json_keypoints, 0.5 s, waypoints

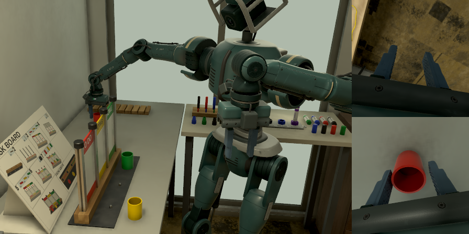R 214 -755 43, 0 -1 -100, 56 -83 1, 59. L 493 344 369, 0 0 -100, -84 54 0, 44. Base. Camera 1142 797 763, -64 -67 -37, -73 68 3
{"right": {"points": [213.9, -753.7, 163.4, 191.8, -722.2, 43.1, 236.3, -787.4, 43.7]}, "left": {"points": [492.8, 343.9, 489.5, 466.1, 361.1, 369.4, 520.0, 326.8, 369.5]}, "base": [0.0, 0.0, 0.000]}

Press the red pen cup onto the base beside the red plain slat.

{"right": {"points": [214.3, -753.7, 162.4, 198.4, -731.0, 42.2, 230.6, -778.2, 42.6]}, "left": {"points": [493.0, 343.8, 488.9, 466.2, 361.0, 368.9, 520.1, 326.8, 369.0]}}
